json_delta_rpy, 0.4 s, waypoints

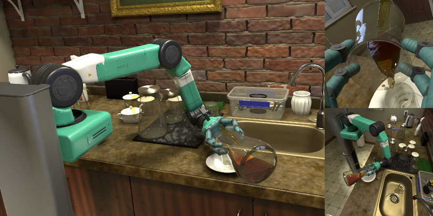R 362 -420 107, -70 -71 -7, -60 65 -47, 58, tips 19 -37 146, 18 38 147, -18 36 146, -18 -36 146. Camera -675 -690 608, 85 42 -33, 42 -91 -8

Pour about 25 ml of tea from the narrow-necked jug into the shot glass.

{"arm": {"position": {"x": -0.8, "y": 0.0, "z": 1.6}, "rotation": {"roll": -0.4, "pitch": 0.4, "yaw": 0.0}, "grip": 0.35, "thumb": {"thumb_x": -0.9, "thumb_y": 25.8, "thumb_z": -7.9}, "index": {"index_x": 4.0, "index_y": -40.0, "index_z": -15.0}, "middle": {"middle_x": 5.0, "middle_y": -39.0, "middle_z": -11.0}, "ring": {"ring_x": 5.0, "ring_y": 40.0, "ring_z": -14.0}}}
